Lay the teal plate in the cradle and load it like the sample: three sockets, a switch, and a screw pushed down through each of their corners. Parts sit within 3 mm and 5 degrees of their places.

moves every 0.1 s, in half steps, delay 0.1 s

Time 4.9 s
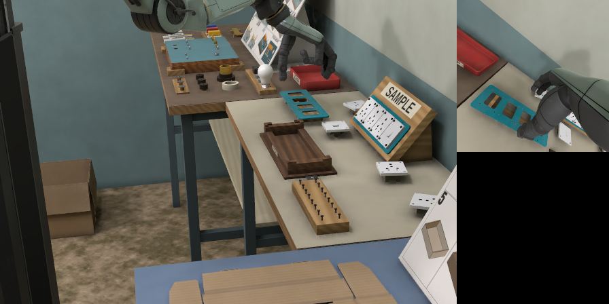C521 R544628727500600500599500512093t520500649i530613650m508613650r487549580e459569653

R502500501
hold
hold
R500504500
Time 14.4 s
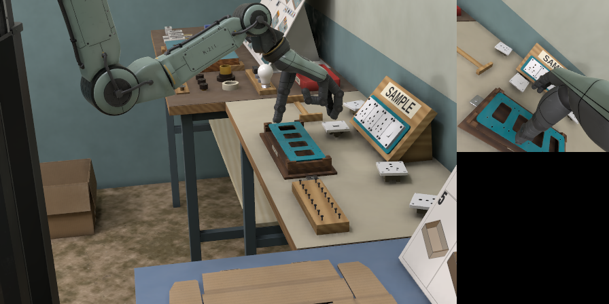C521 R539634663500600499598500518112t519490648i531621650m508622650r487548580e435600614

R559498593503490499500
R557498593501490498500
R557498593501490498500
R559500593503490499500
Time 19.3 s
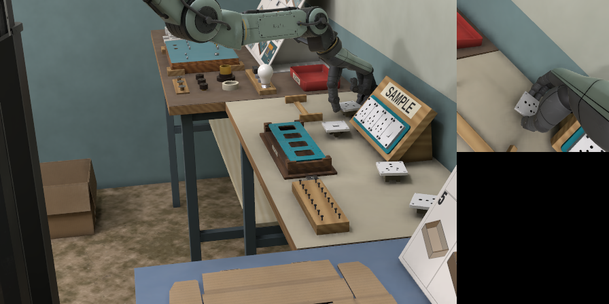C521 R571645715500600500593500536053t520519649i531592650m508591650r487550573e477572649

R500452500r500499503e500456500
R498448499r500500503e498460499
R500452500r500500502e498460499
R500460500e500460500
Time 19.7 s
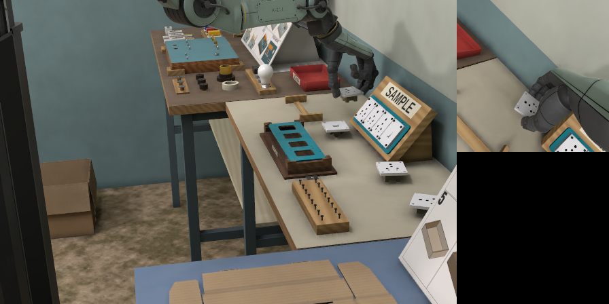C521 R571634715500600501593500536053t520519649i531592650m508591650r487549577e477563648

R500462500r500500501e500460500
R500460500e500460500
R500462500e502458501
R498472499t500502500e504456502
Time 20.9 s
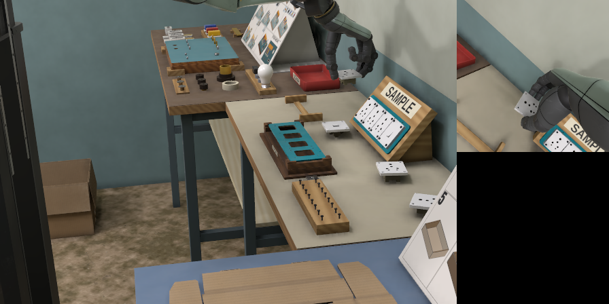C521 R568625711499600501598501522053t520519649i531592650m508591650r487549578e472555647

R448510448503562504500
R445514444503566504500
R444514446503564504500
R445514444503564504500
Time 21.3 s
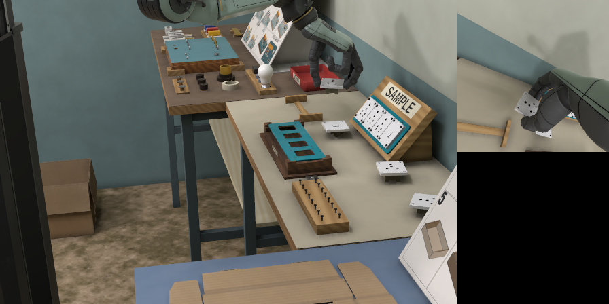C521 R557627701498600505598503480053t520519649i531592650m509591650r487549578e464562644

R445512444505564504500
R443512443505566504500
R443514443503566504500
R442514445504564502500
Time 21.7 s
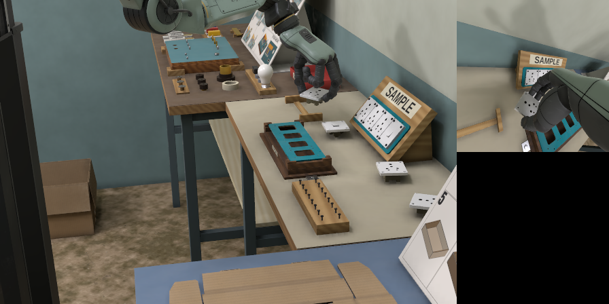C521 R545630689500599510577507436053t520519649i531592650m509591650r487549578e457566640

R442514445504564502500
R442514445504564502500
R444516446504562500500
R451520454504554500500
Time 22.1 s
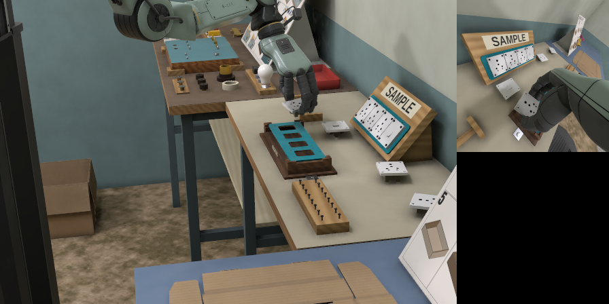C521 R532633675508599514534510406053t520519649i531592650m509591650r487549578e451570636

R462520464502542501500
R481512480499524502500
R495506493
hold
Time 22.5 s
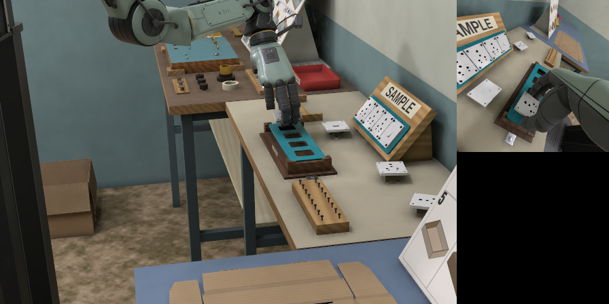C521 R527636670510599513514511402053t520519649i531592650m509591650r487549578e450571634

hold
R496500498500492500500
R495504497500486500500
R495506497500490500500
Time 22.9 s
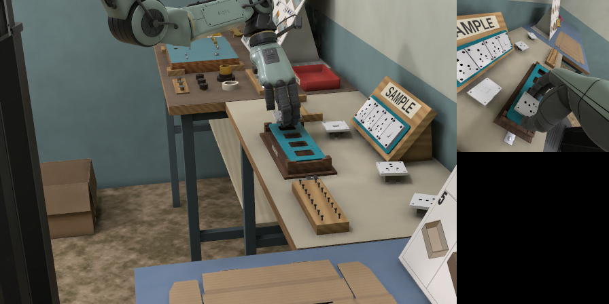C521 R527637670509599513518511402053t520519649i531592650m509591650r487549578e449571634

R500504500
R502506501
R500508500
R498506499498500499500
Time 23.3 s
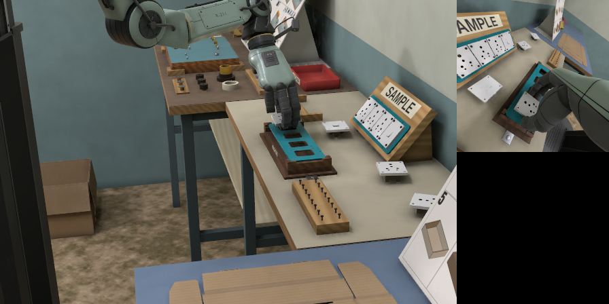C521 R526638670509599513521511403053t520519649i531592650m509591650r487549578e448572633

R498504499497500501500
R502504501493500505500
R505506504489500508500
R505506507487500509500
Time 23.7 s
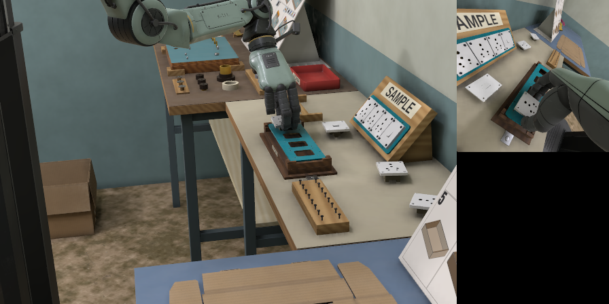C521 R526639670507599509521508402053t520519649i531592650m509591650r487549578e450571634

R504506506487500509500
R501508503492500507500
R502508501496500505500
R502504501496500503500
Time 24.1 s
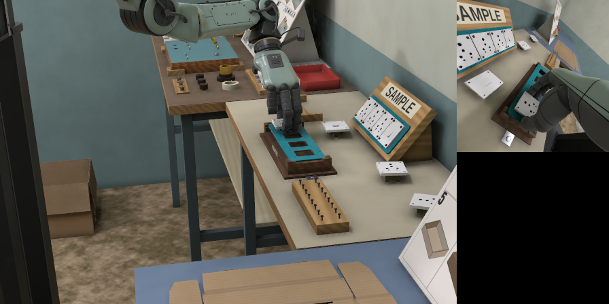C521 R527641671501600501520501402053t520519649i531592650m509591650r487549578e455567640

hold
hold
Rt500501500i500499500
Ri500499500m500499500
Rt500499500i500501500m500501500
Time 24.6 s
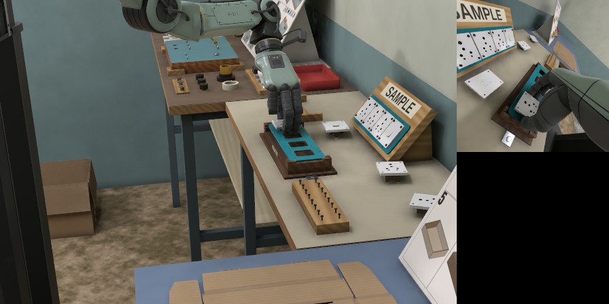C521 R527641671500600500521500402054t520518649i531592650m509591650r487549578e456566642

hold
Rt500499500i500502500m500502500
Rt500499500i500502500m500502500
Rt500496500i500504500m500504500
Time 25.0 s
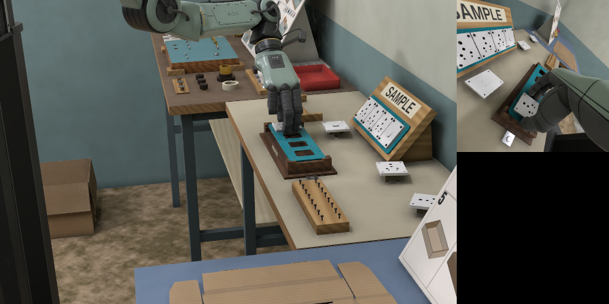C521 R527641671500600500521500402056t519517649i531594650m509592650r487549578e456566642

Rt500494500i500506500m500510500
Rm500511500r500500501
Ri500503500m500509500
R501496498m500501500
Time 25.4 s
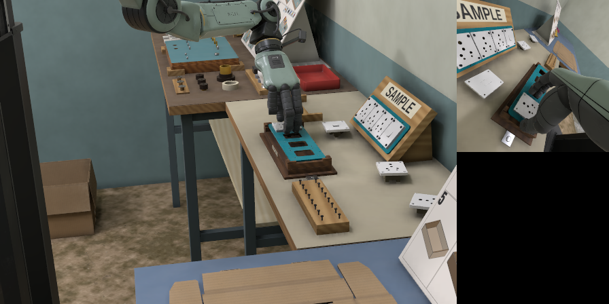C521 R527642671500600500521500402070t519512649i531599650m509602650r487549579e456566642

R506472492500496500500m500497500
R514448480500488500500
R533458456500474500500
R551480432500460500500
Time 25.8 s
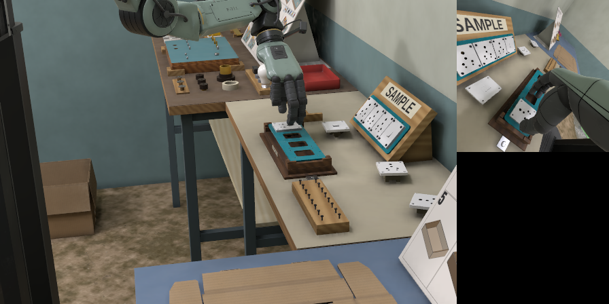C521 R531634666500600500530500405070t519511649i531600650m509601650r487549579e454569637

R562496419500452500500
R565500416501452498500
R563500417501452498500
R562500419499450497500
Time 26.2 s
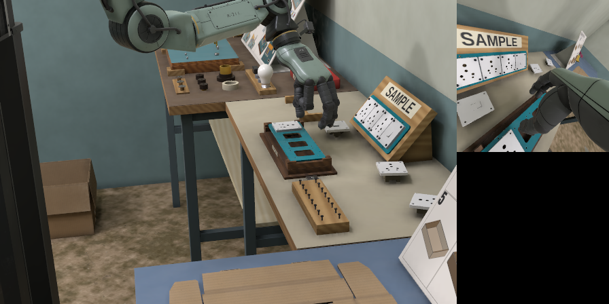C521 R544633649499600501562502422070t519511649i531600650m509601650r487549579e450573624

R563500417499450497500
R565500418499452497500
R562500419499454497500
R561500421500454496500
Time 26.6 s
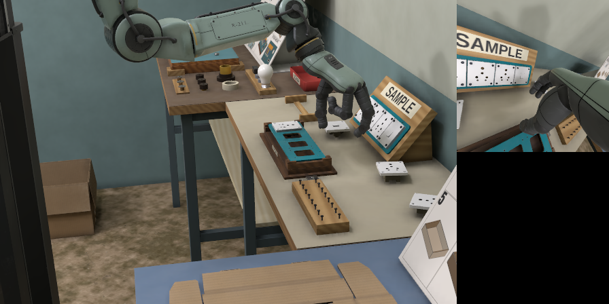C521 R558633631498600500586502449070t519511649i531600650m509601650r487549579e449575616

R559498424502454496500
R557498425501456498500
R556504427499460497500
R554512431499460497500
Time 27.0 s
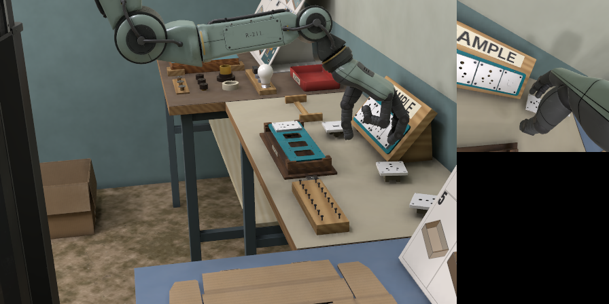C521 R571633615499600500598501480070t519511649i531600650m509601650r487549579e455573609

R541524449501470498500
R523538471501484498500
R508534488
R501516498
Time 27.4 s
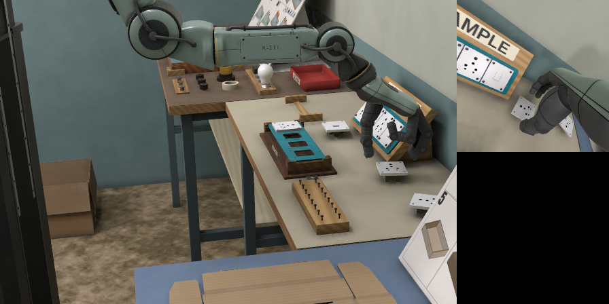C521 R576640608498600500600502495070t519511649i531600650m509601650r487549579e461571606

R500502500499500497500
hold
hold
R500510500
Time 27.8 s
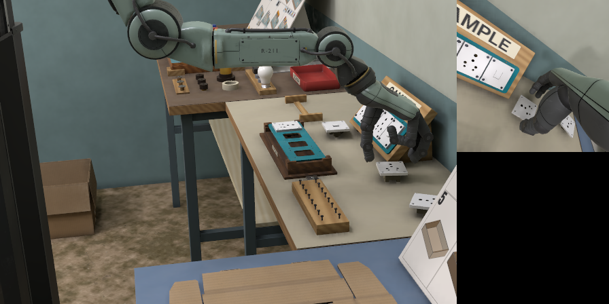C521 R576640608500600500600500495070t519511649i531600650m509601650r487549579e461571606

R502522501501498498500
R502528501
R502526501
R500518500
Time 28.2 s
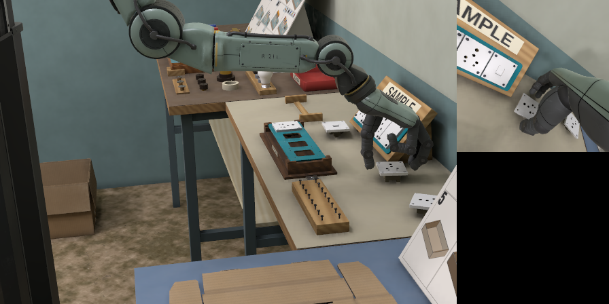C521 R577646608500600500600500496070t519511649i531600650m509601650r487549579e462570606

hold
R500500500
hold
Rt500499500
Rt500502500i500497500m500496500
Rt500506500i500495500m500495500
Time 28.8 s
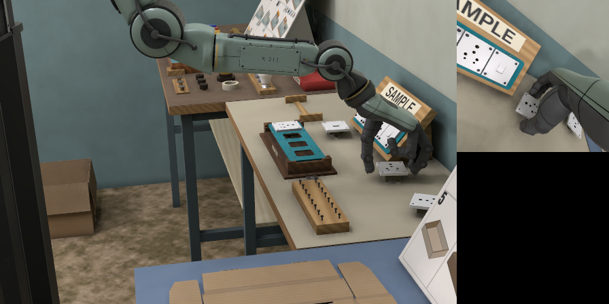C521 R577647608500600500600500496070t519511649i531600650m509600650r487549579e462570606

Rt500509500m500495500
Rt500503500i500495500m500495500
Rt500503500i500496500m500496500
Rt500503499m500498499
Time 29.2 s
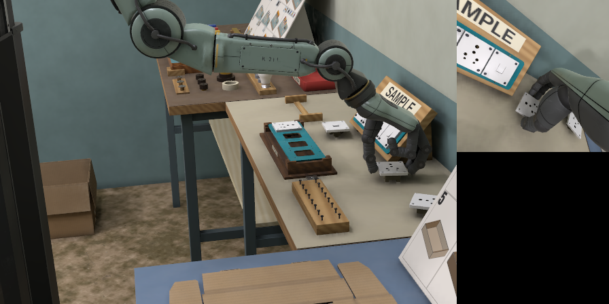C521 R577647608500600500600500496057t520518649i531594650m509594650r487549579e462570606

Rt501516497i499492499m499493498r500500498
Rt500501500i500498500m500499500r500499500
Rt500505499i500495499m500496499r500500499
Rt500510499i499493499m500494499r500500496
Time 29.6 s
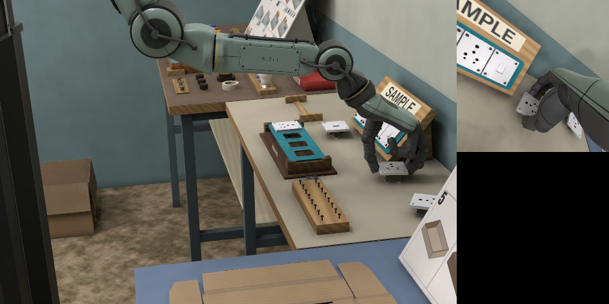C521 R577647608500600500600500496052t520521649i531592650m508592650r487549578e462570606

R496478503500504500500t501508499i499495499m500496499r500500496
R490444506502508501500t501506500i500497500m500498500r500500497
R478432518502520501500t501504500i500498500m500499500r500500497
R458444531503536504500t500502500i500499500r500501497
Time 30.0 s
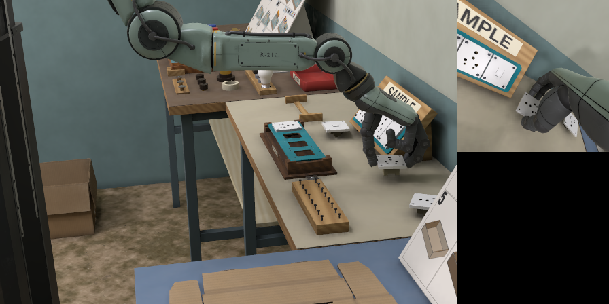C521 R576641608500600501600500493052t520520649i531591650m508591649r487549575e460571606

R447456541505546504500m500499500
R443476543505550504500t500501500i500499500r500501501
R441492543505550504500m499500500r500500502
R439500543506552505500t500501500r500499503
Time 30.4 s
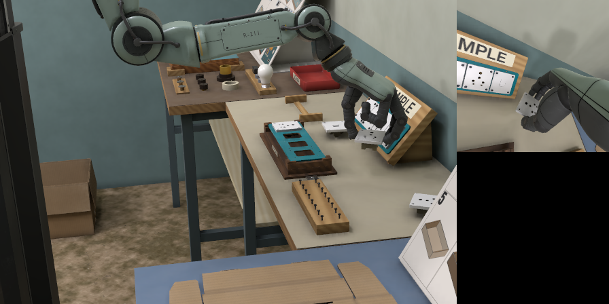C521 R564631618499600504591502458053t520519649i531591650m508591650r487550573e449575611

R436500549507556504500t500501500r500499503
R431502551505560503500m501500500
R427500553506562501500r500500502
R424502554508564502500t500503500i500498500m500498500r500500501
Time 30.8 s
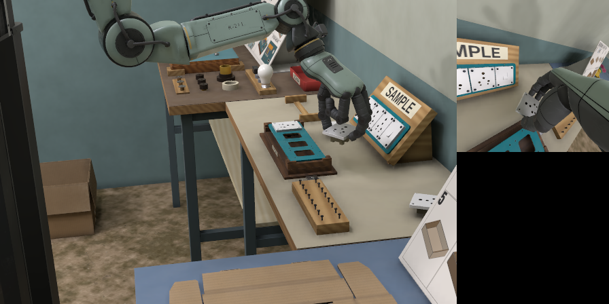C521 R552631627501600509569506428054t519519649i531591650m508592650r487549576e445576614

R424506554508564502500
R431512551506560501500r500500499
R445524540504546500500
R463532526504530502500
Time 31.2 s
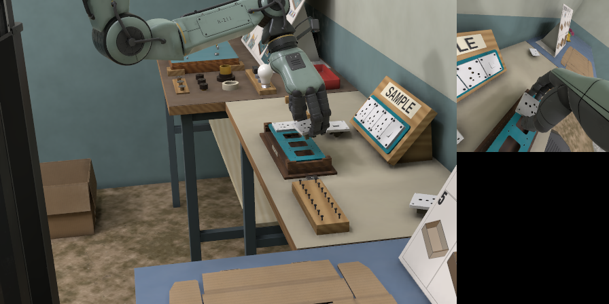C521 R536632638508599512528510405053t519519649i531591650m508591650r487549577e443576619

R480522513503516504500t500502500r500500501
hold
hold
R500500500r500500501
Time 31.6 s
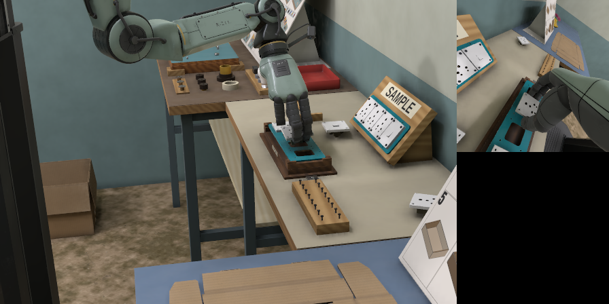C521 R531636642510599513514511402053t519519649i531591650m508591650r487549577e443576620

R500504500499498502500
R500506500
R500508500
R500508500
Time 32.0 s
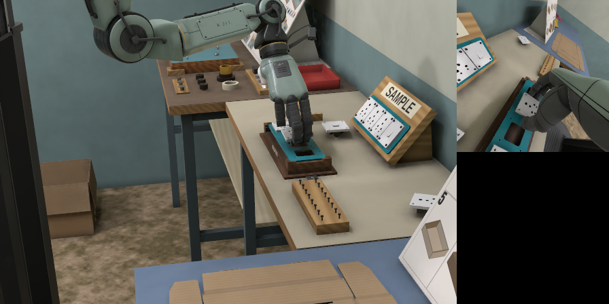C521 R531637642509599512515511402053t519518649i531591650m508591650r487549578e443576620

R500506500499500502500i500499500
R500506500496500503500r500500501
R504506502493500505500
R503506504489500508500
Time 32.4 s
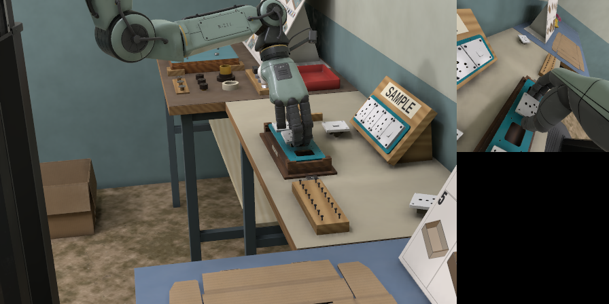C521 R531639642508599511515510402053t519519649i531591650m508591650r487549578e444575621

R504506506487500509500
R504506506487500509500
R503508504490500506500
R501510503496500505500
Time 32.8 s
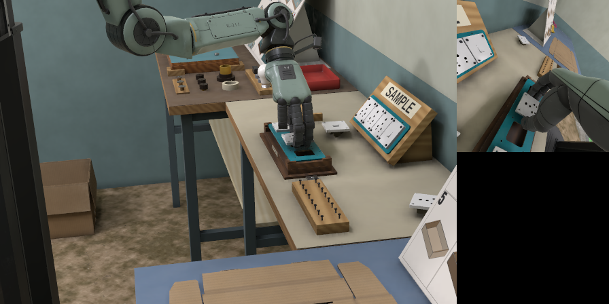C521 R532640642501600502514502401053t519519649i531591650m508591650r487549578e450573625

R502506501498500504500
R500500500
hold
hold
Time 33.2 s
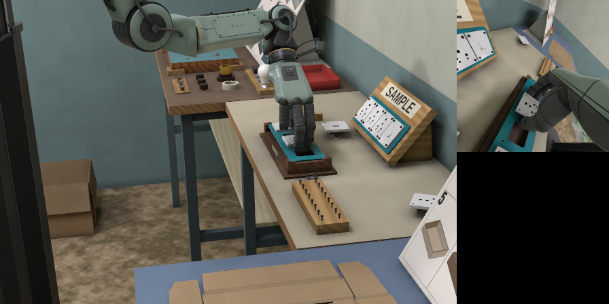C521 R532641642499600500514500401053t519519649i531591650m508591650r487549578e452572627

Rt500501500m500499500
Ri500499500m500499500
Rt500499500i500501500m500501500
hold
Rt500499500i500502500m500502500
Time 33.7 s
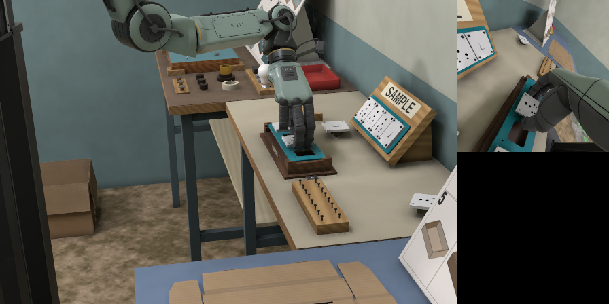C521 R532641642499600500514500401054t519518649i531591650m508591650r487549578e452572627

Rt500499500i500502500
Rt500496500i500504500m500503500
Rt500494500i500509500m500507500
Rt500492500i500513500m500509500r500500501
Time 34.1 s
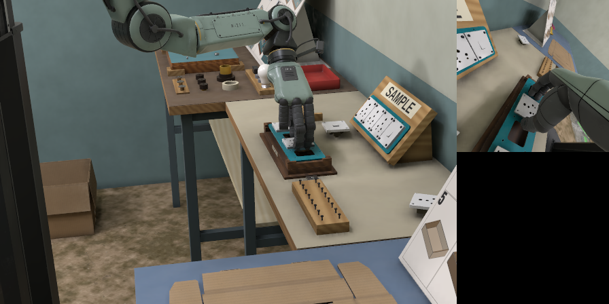C521 R532641642499600500514500401060t519515649i531594650m508594650r487549578e452572627

Ri500508500m500508500
Rt500497500m500504500
Ri500499500
R501496498500498500500
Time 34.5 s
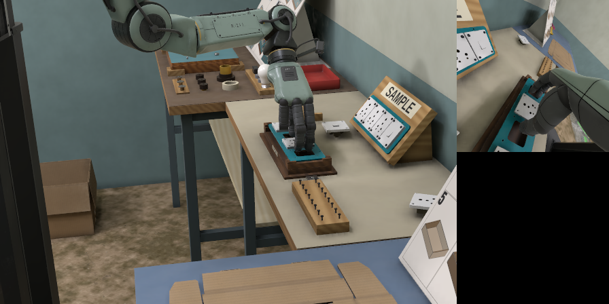C521 R532642642499600500514500401076t519509649i531604650m508603650r487549579e452572627

R506472492500496500500
R514448480500492500500
R534458452500482500500
R549482426500474500500
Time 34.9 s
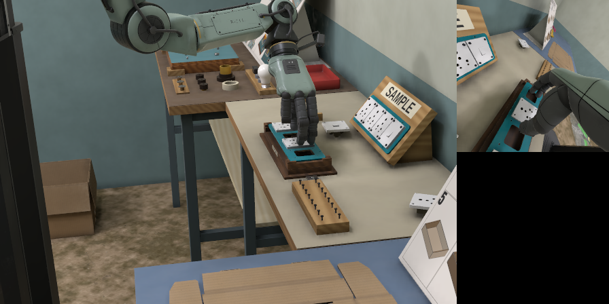C521 R534634639499600500519500402076t519508649i531603650m508603650r487549579e451573624

R557496415501468498500
R561498412499466497500
R561498412499468497500
R558500413499468497500
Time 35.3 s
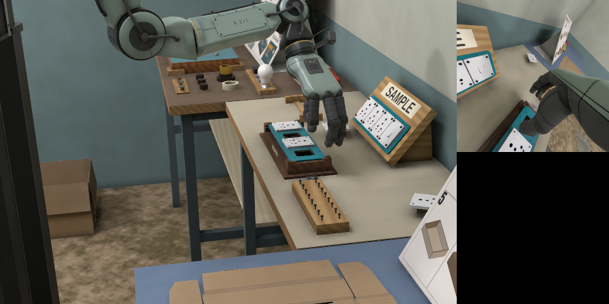C521 R547633621498600500542501409076t519508649i531603650m508603650r487549579e450574617

R558500413499468497500
R561500412499468497500
R561500412499466497500
R561500412499466497500
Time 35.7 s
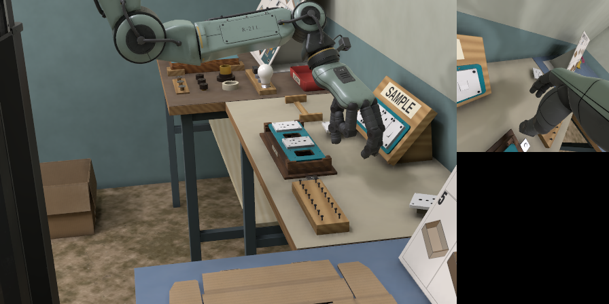C521 R558633604498600500560501420076t519508649i531603650m508603650r487549579e453574612

R560498414500468496500
R558500413500468496500
R559500411499468497500
R561500412499468497500
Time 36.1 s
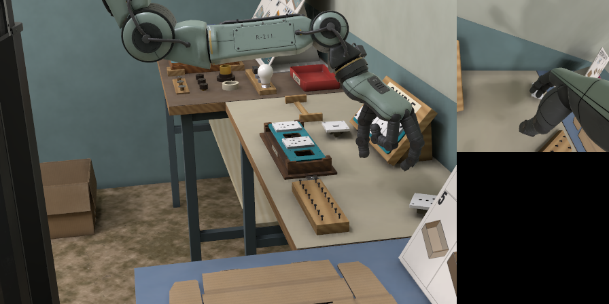C521 R571633586499600500578501438076t519508649i531603650m508603650r487549579e459571605

R557504419499470497500
R549514428501474498500
R533530451501482498500
R516540477499492497500
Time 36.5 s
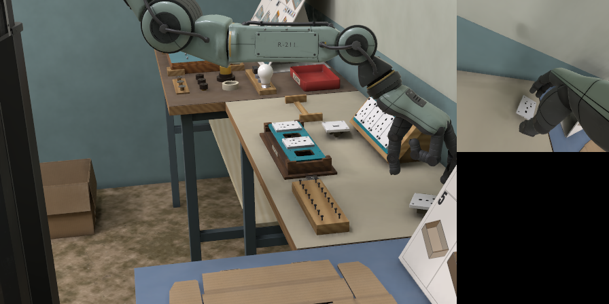C521 R584636567499600500591502458076t519508649i531603650m508603650r487549579e474563594

R504528493
R500508500499500497500
hold
hold
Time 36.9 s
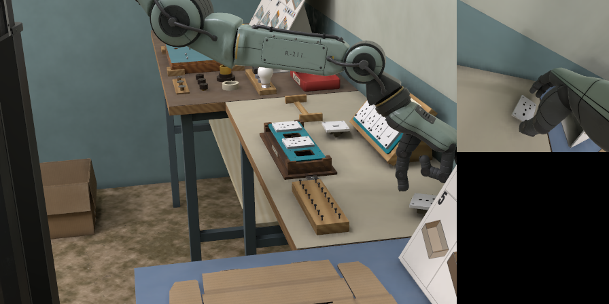C521 R585640565499600500592501460076t519508649i531603650m508603650r487549579e475562593

R500514500
R502528501
R502530501
R500522500501500498500
